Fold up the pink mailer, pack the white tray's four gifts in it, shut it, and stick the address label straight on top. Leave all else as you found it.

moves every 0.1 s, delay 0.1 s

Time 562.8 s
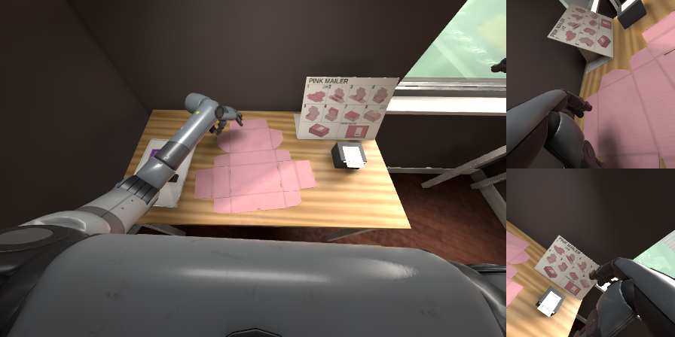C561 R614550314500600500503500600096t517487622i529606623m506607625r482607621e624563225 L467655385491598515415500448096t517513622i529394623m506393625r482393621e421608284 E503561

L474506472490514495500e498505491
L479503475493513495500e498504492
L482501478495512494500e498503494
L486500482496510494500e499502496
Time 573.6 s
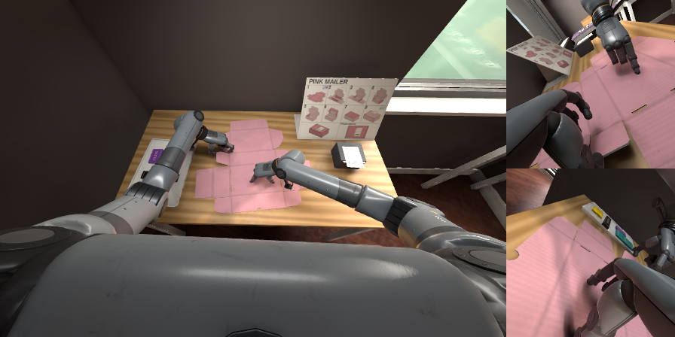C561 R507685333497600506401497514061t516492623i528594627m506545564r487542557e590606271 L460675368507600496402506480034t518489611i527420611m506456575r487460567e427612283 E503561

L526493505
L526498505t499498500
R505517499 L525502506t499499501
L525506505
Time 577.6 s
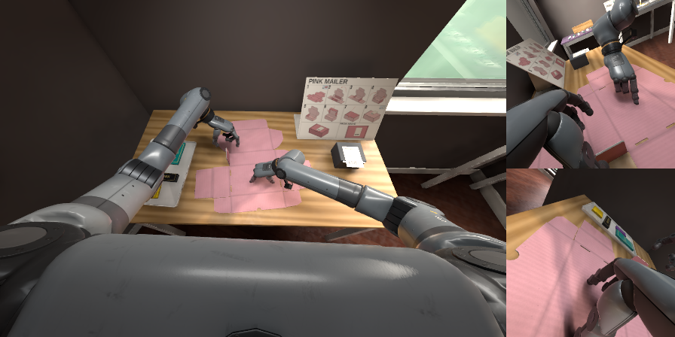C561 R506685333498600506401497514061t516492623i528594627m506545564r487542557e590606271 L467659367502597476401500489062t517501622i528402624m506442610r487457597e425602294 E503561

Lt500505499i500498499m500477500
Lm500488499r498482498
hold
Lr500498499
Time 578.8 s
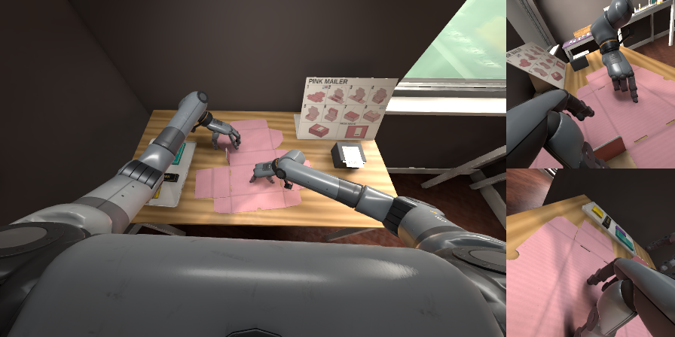C561 R506685333498600506401497514061t516492623i528594627m506545564r487542557e590606271 L466662367507597477401504490081t517502624i528406627m506402625r483404621e425603294 E503561

L498509502i501491498m500505500r501505500
L498509501499500498500t500496500m500505500r501505500
L499508501t500497500m500505500r500505500
L500509501t500497500m500505500r500505500
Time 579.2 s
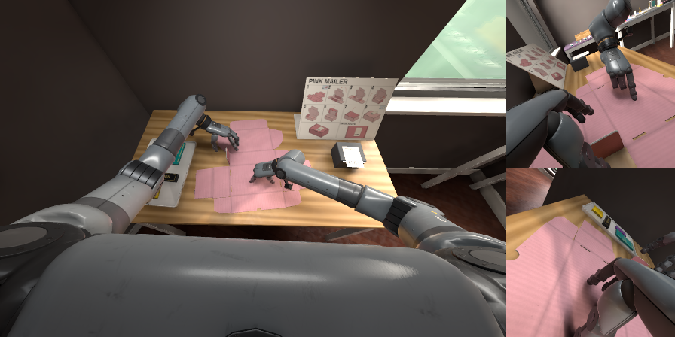C561 R506685333498600506401497514061t516492623i528594627m506545564r487542557e590606271 L465665366510597477401508490076t517497624i528401626m506408625r484411621e426603294 E503561

L501509501500500500500t500497500m500505500r500505500
L501509501t500497500m500505500r500505500
L500509501t500497500m500505500r500505500
L500509501t500497500m500505500r500505500
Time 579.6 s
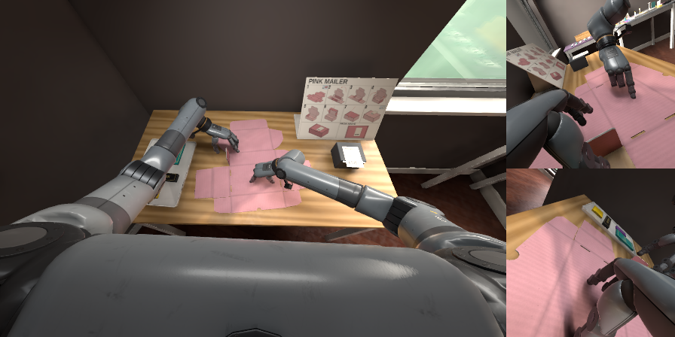C561 R506685333498600506401497514061t516492623i528594627m506545564r487542557e590606271 L465669365511597477401508490071t517494624i529399625m506414625r484417621e426603294 E503561

L501509501t500497500m500505500r500505500
L501509500t500497500m500505500r500505500
L501509500t500497500m500505500r500505500
L501509500t500497500m500505500r500505500
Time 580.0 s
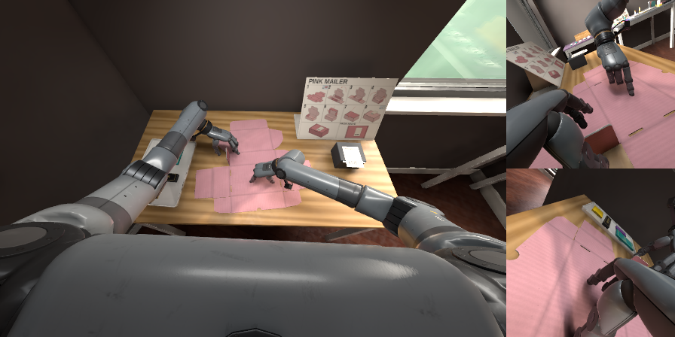C561 R506685333498600506401497514061t516492623i528594627m506545564r487542557e590606271 L465672365511597477401508490064t517491624i529399625m506421625r485423621e427603294 E503561

L501509501t500497500m500505500r500505500
L501509501t500497500m500505500r500505500
L501507501t500497500m500506500r500505500
Lt500497500m500506500r500505500
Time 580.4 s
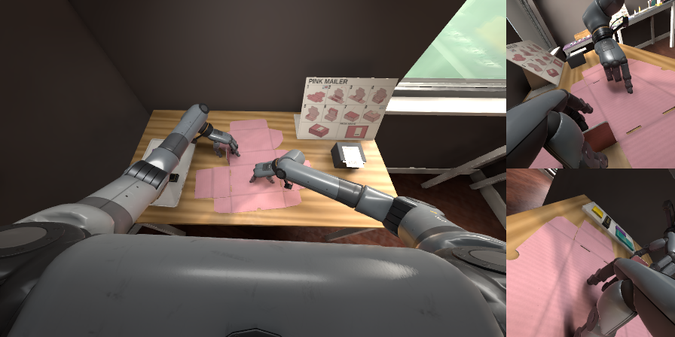C561 R506685333498600506401497514061t516492623i528594627m506545564r487542557e590606271 L466675364511597477401508490058t517487624i529399625m506427625r485430621e428603294 E503561

L500503502t499497500m500506500r500505500
Lt499496500m500506500r500505500
Lt500496500m500506500r500505500
Lt500496500m500506500r500505500
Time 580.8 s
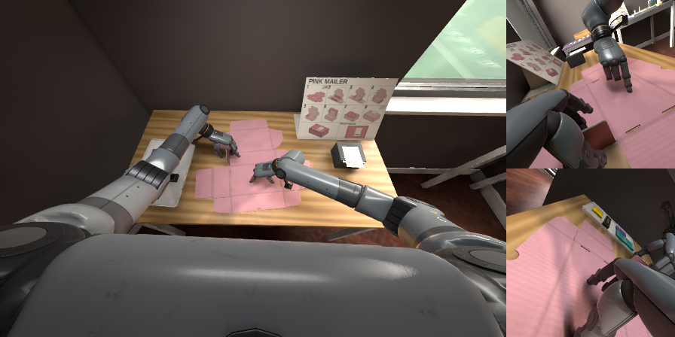C561 R506685333498600506401497514061t516492623i528594627m506545564r487542557e590606271 L466676364511597477401508490050t517483624i529399625m506435625r486436621e429604294 E503561

Lt500495500m500506500r500505500
Lt500495500m500506500r500505500
Lt500495500m500506500r500505500
Lt500495500m500506500r500505500
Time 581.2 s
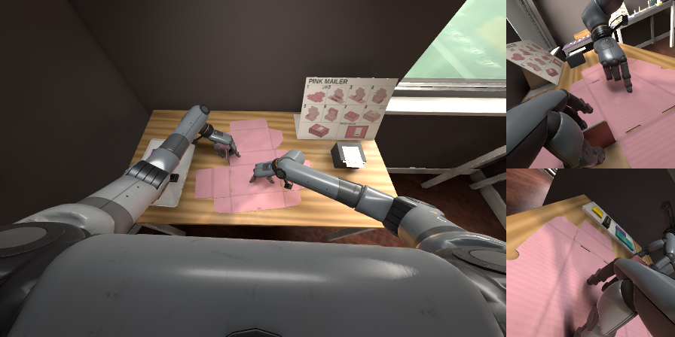C561 R506685333498600506401497514061t516492623i528594627m506545564r487542557e590606271 L466676364511597477401508490042t517479624i529399625m506442625r486442621e429604294 E503561

Lt500495500r500505500
Lt500495500r500503500
Lt500495500
Lt500495500
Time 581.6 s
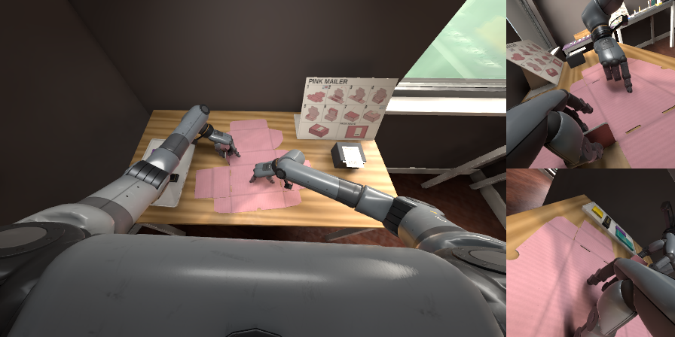C561 R506685333498600506401497514061t516492623i528594627m506545564r487542557e590606271 L466676364511597477401508490032t517472624i529399625m506448625r487448621e429604294 E503561

Lt500495500
Lt500495500
Lt500494500
Lt500497499i500501500m500502499r498482500
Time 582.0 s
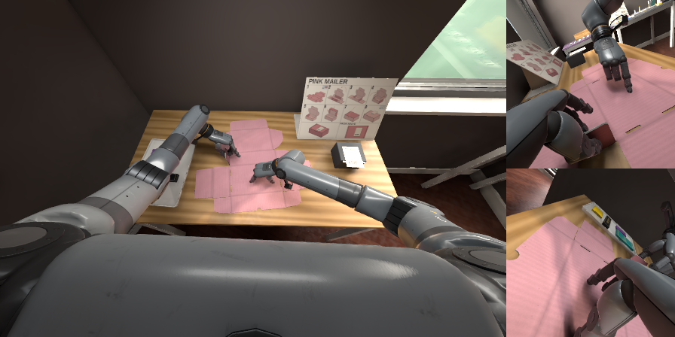C561 R506685333498600506401497514061t516492623i528594627m506545564r487542557e590606271 L466676364511597477401508490026t517467624i529399625m506448625r487448621e429604294 E503561

Lt501493497i500503501m500504498r498481500
Lt501489495i500505501m500506497
Lt502490496i500497499m500501499
Li500505501
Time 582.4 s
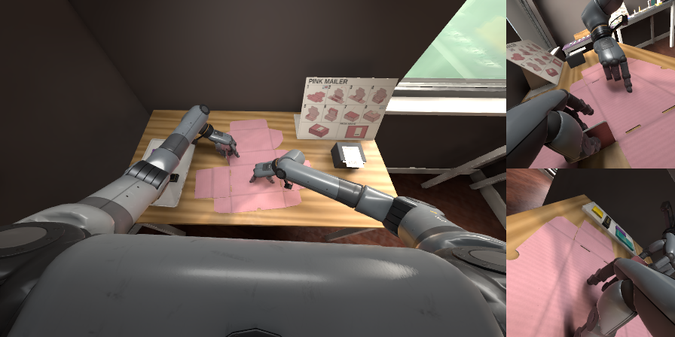C561 R506685333498600506401497514061t516492623i528594627m506545564r487542557e590606271 L466676364511597477401508490021t517463623i528403626m506448625r485431621e429604294 E503561

Lt501493498i499506501m500503498
hold
Lt501495499i499506501
Li499506501
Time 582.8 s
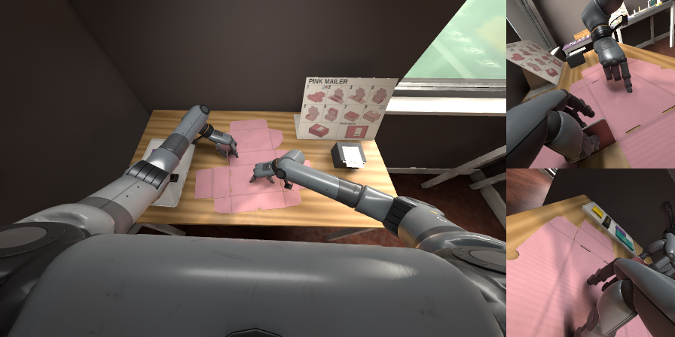C561 R506685333498600506401497514061t516492623i528594627m506545564r487542557e590606271 L466676364511597477401508490017t517461622i528409627m506446625r485429621e429604294 E503561

Li499506501
Li499506500
Li499506500
hold
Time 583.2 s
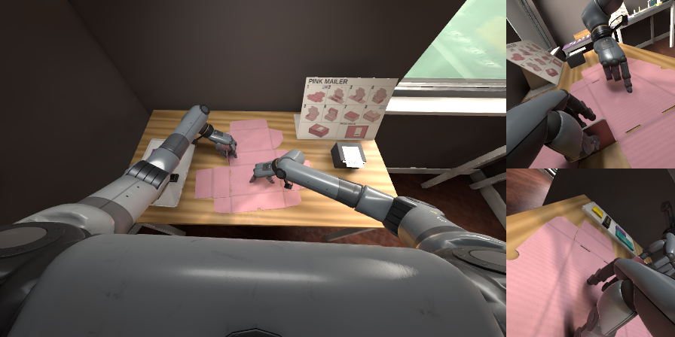C561 R506685333498600506401497514061t516492623i528594627m506545564r487542557e590606271 L466676364511597477401508490014t517461623i527415628m506446625r485429621e429604294 E503561

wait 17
Li500499500
Li499506500
hold
Li499506500
